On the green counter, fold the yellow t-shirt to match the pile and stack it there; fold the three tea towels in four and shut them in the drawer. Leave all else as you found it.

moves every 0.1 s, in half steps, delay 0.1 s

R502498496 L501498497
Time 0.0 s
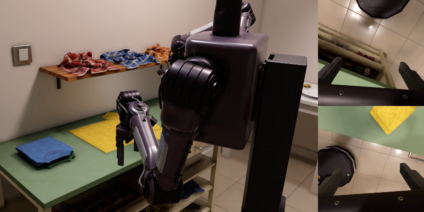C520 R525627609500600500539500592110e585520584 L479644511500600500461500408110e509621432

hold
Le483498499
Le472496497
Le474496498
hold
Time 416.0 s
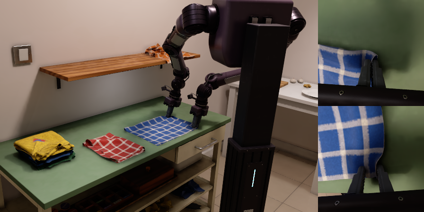C520 R559679673484599501567510574017e642587658 L522679707478597504566512575002e521561652

R489506483491498508491
R485506481493498507491
R486506483496500505495
hold
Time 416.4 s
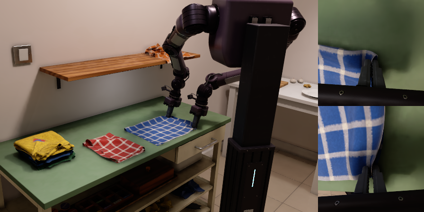C520 R557679671481598496565516574007e642587658 L522679707478597504566512575002e521561652

R492506488
hold
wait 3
R498502494498500501510
R499498496498500501519
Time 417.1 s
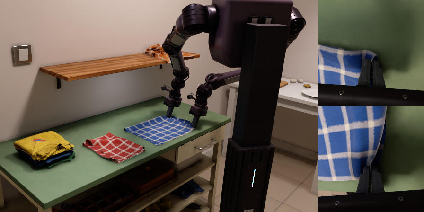C520 R557679671480598496565517574003e642587658 L522679707478597504566512575002e521561652

R503494498
R506490501500500500527
R509490506502500496500
R507490507504500495509
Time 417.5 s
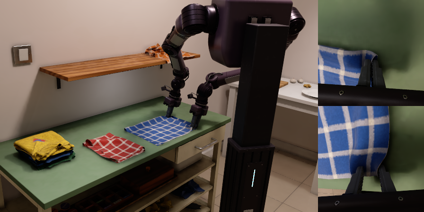C520 R557678671480598496565517574030e643587658 L522679707478598504566512575002e521561652

R504488507504502495500
R507488507504502492507
R507490507504500492500
R506492506503500493508
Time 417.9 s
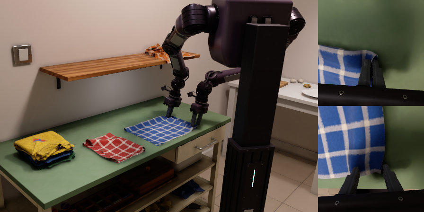C520 R559676673485599499567511574044e642586659 L522679707478597504566512575002e521561652

R505496504504502492500
R504498502506502494500
R503498501502500496500
hold
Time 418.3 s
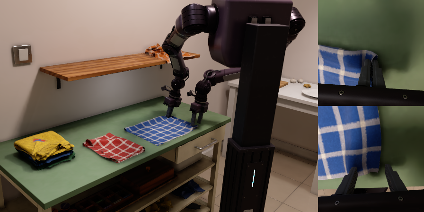C520 R560675674489599502568506573052e641586659 L522679707478597504566512575002e521561652

hold
hold
R498498494
R495498492500500500504
R491500487499500498500
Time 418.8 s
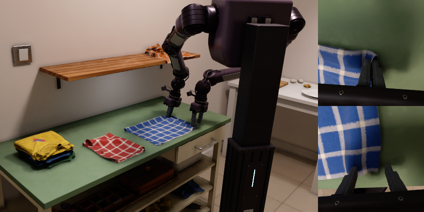C520 R560675674490599502568506574052e640586659 L522679707478597504566512575002e521561652

R490500485499500498506
R491500489
R495500492501500497500
R499502496
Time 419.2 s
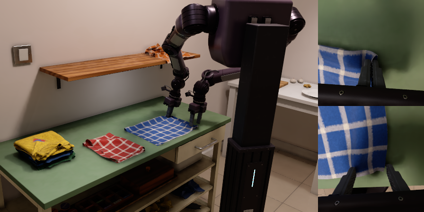C520 R558675671491600501568505574058e638586658 L522679707478598504566512575002e521561652

R503504501500500500500
R505508504
R507510507500500500497
R509510506
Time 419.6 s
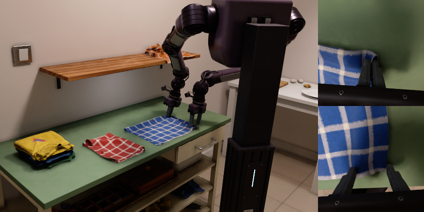C520 R558676671492600501568505574058e637586658 L522679707478598504566512575002e521561652

R508510504
R508508504
R506506506500500500496
R506508506
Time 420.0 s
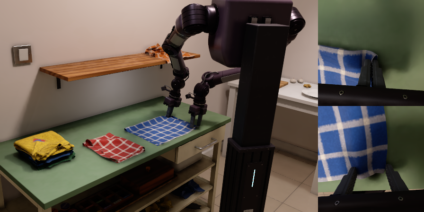C520 R559678673492600501568505574055e638586658 L522679707478597504566512575002e521561652

R505508504500500500497
R504506502
R507506503
R507508503
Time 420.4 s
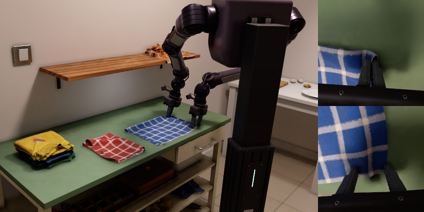C520 R560680674491600501568505574051e638586658 L521679707478597504566512575002e521561652

R507508503
hold
hold
R507502503501500497503
R507496503 L502502496
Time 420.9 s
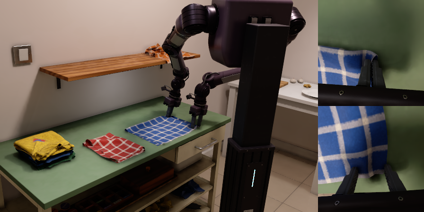C520 R560679674491600501568505574051e638586658 L521679707478597504566512575002e521561652

R503486501499500498500
R499476498497500499503
R496474498496500498500
R499478498
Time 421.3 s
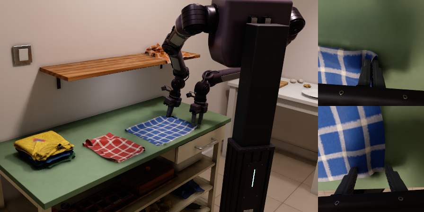C520 R560676674493600499568506573054e638586659 L522679707478597504566512575002e521561652

R497484502
R494490506500500500504
R491492511
R488492515
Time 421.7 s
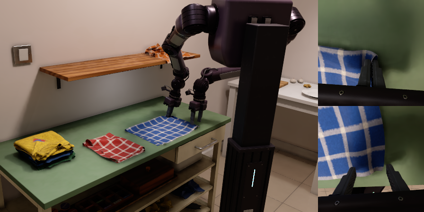C520 R559673676493600498568506573058e636585659 L522679707478597504566512575002e521561652

R487494516
R487494516500500500504
R490494514
R494496509
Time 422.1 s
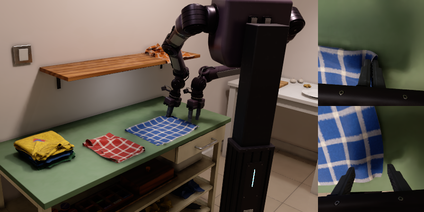C520 R556672679493600498568506573062e633583660 L522679707478597504566512575002e521560652

hold
hold
hold
R501498497502500499500 L502500496500500500510
R501496497 L503498498500500500514
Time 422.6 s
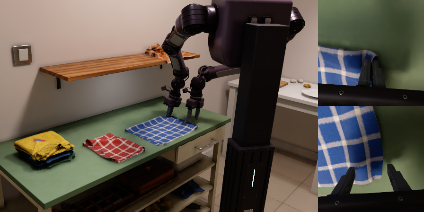C520 R556672680494600498568505573062e631583661 L522679707478597504566512575002e521560652

R501492497502500499500 L504494499
R503490498503500498500 L506490501500500500516
R503488498e498494508 L507488503
R502488496502500499497e498492508 L509488506
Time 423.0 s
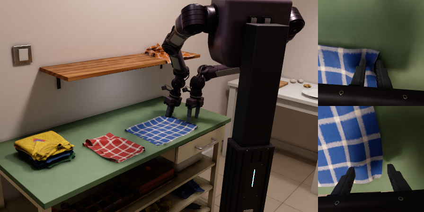C520 R556671680495600500568503573062e631583661 L522678708478597503565513575018e521560652

R502486496 L512490507
R502486496502500499500 L512490507503500501504
R502486496 L508490504
R501486494503500501500 L505488504500500500506
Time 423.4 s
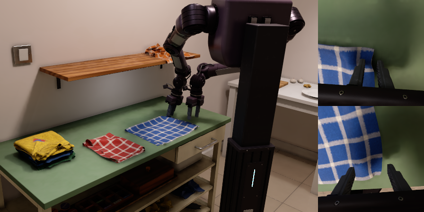C520 R556668680496600501568502574061e632582662 L524676710478597504566512575022e522560653

R501490494 L503484498
R503492493502500499500 L502478496500500500506
R502492492503500498500 L501472494
R500494488 L498468494500500500506
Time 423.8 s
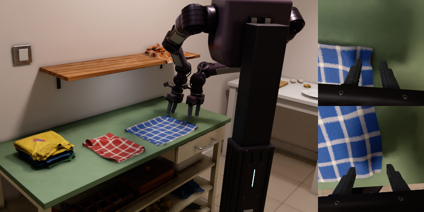C520 R556666679496600503568501573059e632582662 L525673710478597504566512575034e521557653

R498496482502500499500 L499470491
R499496477502500499497 L499474491
R500496474502500499500 L497482488503502498500
R499496472502500499500 L495486484505502497504
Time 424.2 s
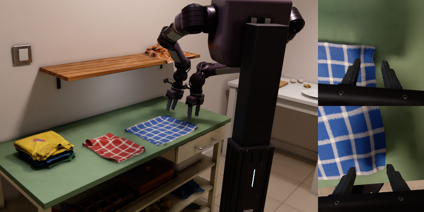C520 R555665675497600505568499573058e632583660 L524667709478598504566511574040e515553654

R496496472 L489490476506500494500
R497496471503500501500 L485490474507500493500
R499496472504500499500 L483492470507502493500
R500496474 L484492468506502494504
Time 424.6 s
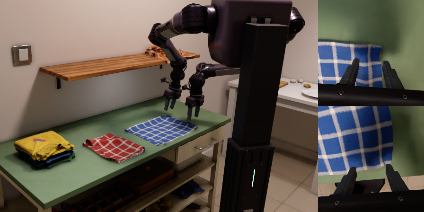C520 R554664669497600506568497573056e632585658 L521665705483598510567505574044e504549650

R499496477502500499500 L485492469506502494500
R498498479502500499500 L487494473506502494500
R499498484502500499500 L491496479507502493500
R501498490502500499500 L494498487507500496500
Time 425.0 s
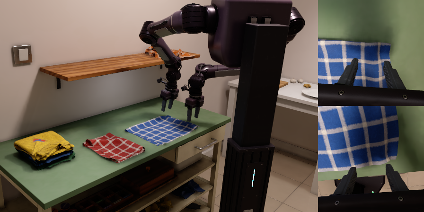C520 R554664664498600508568495573056e631586656 L518664698488598514568498573048e493547644

L498498494503500498500
L502498496502500499503
hold
hold
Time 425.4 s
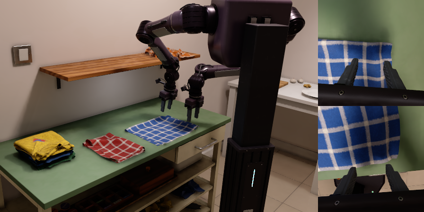C520 R554664664499600508568495573056e631587656 L517664697489598517568495573048e489546641

hold
hold
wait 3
R504498499 L503498501
hold
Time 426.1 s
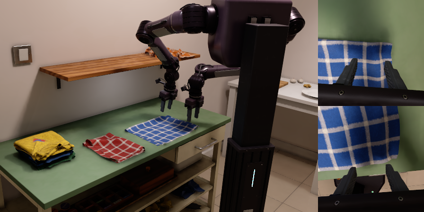C520 R554664664499600509568495573056e631587656 L517664697489598517568495573051e489546641

hold
hold
B498503500
B494510500
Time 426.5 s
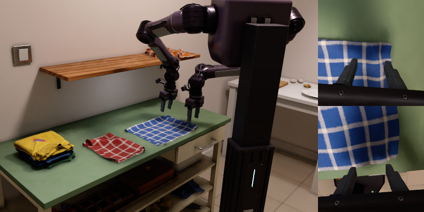C520 R554664664499600508568495573056e631587656 L517664698489598517568495573051e489546641

L501498497 B488520500
B481531500
B475540500
B471547500
